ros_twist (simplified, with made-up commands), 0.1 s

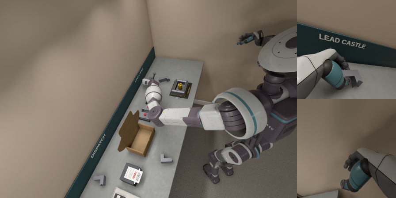R 614 -437 368, 72 44 -54, 53 -85 0, 42, tips 22 27 153, 34 90 154, 9 89 154. L 935 343 33, 56 -47 -68, -59 -80 7, 19, tips 21 -38 153, 33 -77 154, 9 -78 155. Base. Camera -244 632 1204, 63 -12 -77, -38 -91 -17

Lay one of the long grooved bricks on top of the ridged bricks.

right_twist: {linear: {x: 0.000, y: 0.000, z: 0.000}, angular: {x: 0.00, y: 0.00, z: 0.00}}
right_gripper: {position: 0.042}
right_thumb: {thumb_x: 0.000, thumb_y: 0.000, thumb_z: 0.000}
right_index: {index_x: 0.000, index_y: 0.000, index_z: 0.000}
right_middle: {middle_x: 0.000, middle_y: 0.000, middle_z: 0.000}
left_twist: {linear: {x: 0.001, y: 0.000, z: 0.022}, angular: {x: 0.00, y: 0.00, z: 0.00}}
left_gripper: {position: 0.004}
left_thumb: {thumb_x: 0.000, thumb_y: 0.000, thumb_z: 0.000}
left_index: {index_x: 0.000, index_y: 0.000, index_z: 0.000}
left_middle: {middle_x: 0.000, middle_y: 0.000, middle_z: 0.000}
cmd_vel: {linear: {x: 0.000, y: 0.000}, angular: {z: 0.00}}
